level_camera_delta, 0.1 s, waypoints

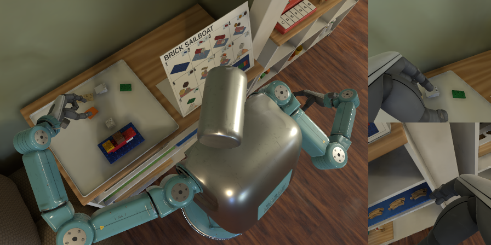R 555 1085 504, -75 55 -37, -15 40 91, 96, tips 15 -12 123, 21 106 124, 4 106 125. L -282 843 370, 61 73 31, 45 0 -89, 23, tips 15 -20 124, 15 -74 126, 6 -44 74. Base. Camera 1823, 5 93 36, 100 -6 0

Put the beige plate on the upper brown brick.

R500499500500500500500t500500500 L445525550497509506501t500500500i499500500m500500500 B500500499
